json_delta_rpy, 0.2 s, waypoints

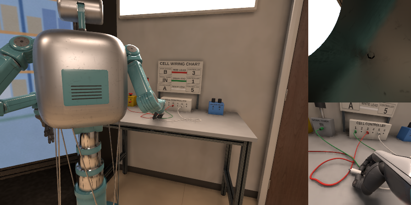R 217 -490 846, 51 23 -83, 42 -91 1, 1, tips 18 35 105, 18 58 107, 7 44 70. L 94 195 843, -63 -8 -77, -78 6 63, 96, tips 15 12 123, 21 -106 124, 4 -106 125. Base. Camera -901 23 1228, 90 -40 -20, -40 -92 3

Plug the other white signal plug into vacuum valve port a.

{"right": {"position": {"x": -6.1, "y": -1.6, "z": 3.2}, "rotation": {"roll": 0.2, "pitch": 0.1, "yaw": 0.0}, "grip": 0.00, "thumb": {"thumb_x": 2.0, "thumb_y": 18.8, "thumb_z": -11.2}, "index": {"index_x": 4.0, "index_y": -18.5, "index_z": -11.5}, "middle": {"middle_x": 0.0, "middle_y": 0.0, "middle_z": -3.0}}, "left": {"position": {"x": 0.1, "y": -0.1, "z": 0.0}}}
